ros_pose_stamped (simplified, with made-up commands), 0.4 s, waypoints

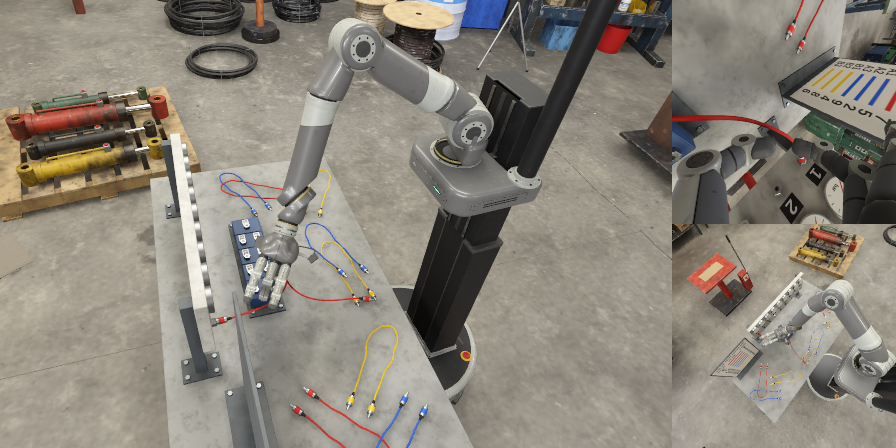R 672 154 1014, 48 54 -70, 26 67 70, 18, tips 0 -22 158, 30 125 157, 0 20 160, -30 124 157. Base. Camera 836 868 1989, -32 -65 -69, -93 37 8
pose: {position: {x: 0.6721, y: 0.1537, z: 1.0143}, orientation: {x: 0.218, y: 0.894, z: 0.344, w: 0.184}}
gripper: {position: 0.0179}
thumb: {thumb_x: 0.0000, thumb_y: -0.0217, thumb_z: 0.1580}
index: {index_x: 0.0303, index_y: 0.1247, index_z: 0.1566}
middle: {middle_x: 0.0000, middle_y: 0.0195, middle_z: 0.1602}
ring: {ring_x: -0.0303, ring_y: 0.1244, ring_z: 0.1567}
base: {forward: 0.0000, left: 0.0000, turn_left: 0.000}

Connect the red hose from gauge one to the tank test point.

pose: {position: {x: 0.5999, y: 0.1486, z: 0.9979}, orientation: {x: 0.519, y: 0.806, z: 0.277, w: 0.065}}
gripper: {position: 0.0178}
thumb: {thumb_x: 0.0000, thumb_y: -0.0216, thumb_z: 0.1581}
index: {index_x: 0.0303, index_y: 0.1246, index_z: 0.1564}
middle: {middle_x: 0.0000, middle_y: 0.0199, middle_z: 0.1603}
ring: {ring_x: -0.0303, ring_y: 0.1242, ring_z: 0.1567}
base: {forward: 0.0002, left: 0.0000, turn_left: 0.000}
